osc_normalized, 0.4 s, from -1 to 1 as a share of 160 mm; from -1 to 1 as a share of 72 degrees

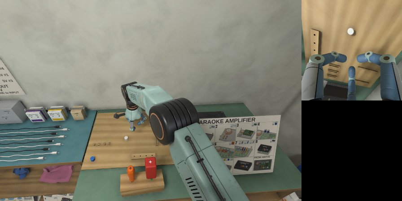R 596 290 101, -1 -1 -100, 99 -16 -1, 28, tips 0 -22 133, 19 11 132, -19 11 132. Base. Camera 55 209 762, 75 -1 -66, -2 -100 0

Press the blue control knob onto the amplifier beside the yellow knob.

[-0.326, 0.615, -0.045, -0.004, 0.000, -0.001, 0.60, 0.000, 0.000, 0.000, 0.000, 0.000, 0.000, 0.000, 0.000, 0.000, 0.000, 0.000, 0.000]
